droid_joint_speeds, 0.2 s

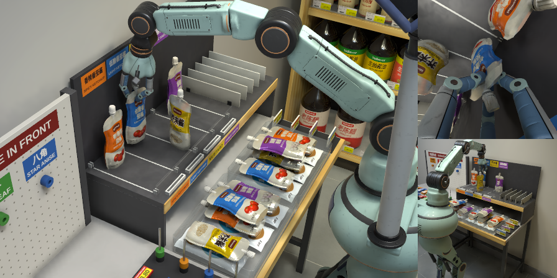R joints -11 47 48 -4 70 14, 685 118 337, 18 -1 -98, 98 -5 18, 2, tips 0 -11 147, 7 6 147, -5 5 146. Torso joints 305. Base. Camera -100 1261 1214, 34 -72 -60, -89 -46 4

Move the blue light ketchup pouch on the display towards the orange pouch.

[-0.02, 0.04, -0.03, 0.02, -0.01, -0.15, 1.00, 0.000, 0.000, 0.000, 0.000, 0.000, 0.000, 0.000, 0.000, 0.000, 0.000, 0.000, 0.000, 0.00]
